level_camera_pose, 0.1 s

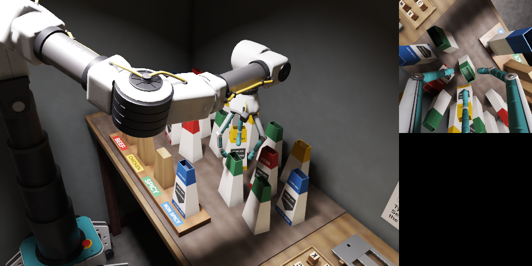R 135 623 795, -1 100 0, -80 -1 59, 68, tips 0 -40 200, 35 21 200, -35 20 200. Base. Camera 1616, 2 58 82, 100 -3 0
R534656449499600500420499559068t500500500i500500500m500500500 B500500500

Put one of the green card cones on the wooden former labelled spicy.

R534658449500600500420500559067t500501500i498499500m501500500
